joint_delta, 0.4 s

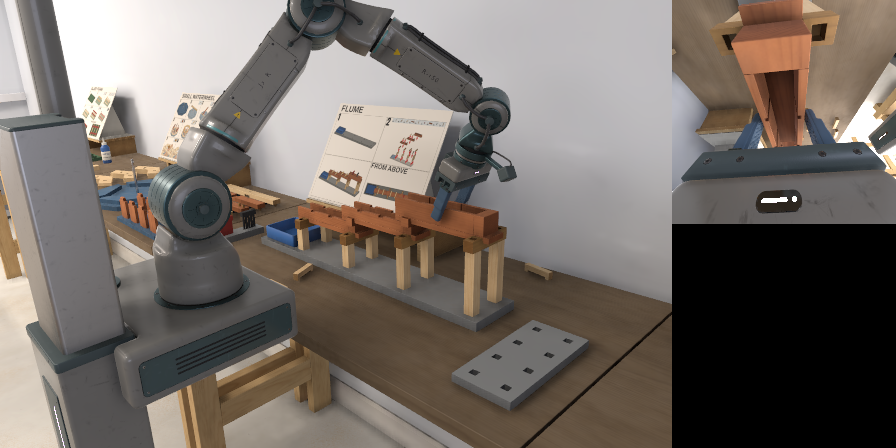R joints 8 37 -30 95 39 72 37, 535 -167 207, 0 41 -91, -100 0 0, 60. Torso joints 576. Base. Camera -329 -837 548, 61 73 -32, 75 -66 -5

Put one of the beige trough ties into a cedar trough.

R489456487444458576547500 B500500500
